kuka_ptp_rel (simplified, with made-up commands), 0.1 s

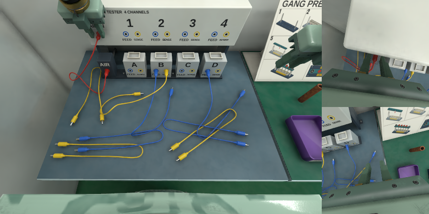R joints 130 74 -116 123 -123 89 -157, 472 -344 212, 35 0 -94, 0 -100 0, 26. L joints 116 35 -113 83 112 -77 71, 637 219 190, 34 0 -94, 0 -100 0, 26. Torso joints 287. Base. Head 0 59. Camera 155 0 506, 51 0 -86, 0 -100 0

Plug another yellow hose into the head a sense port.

R: PTP_REL {A1 -0.06, A2 -0.13, A3 0.00, A4 -0.14, A5 0.05, A6 -0.06, A7 0.01}
L: PTP_REL {A1 1.33, A2 1.25, A3 -0.54, A4 1.95, A5 0.83, A6 0.63, A7 -2.85}
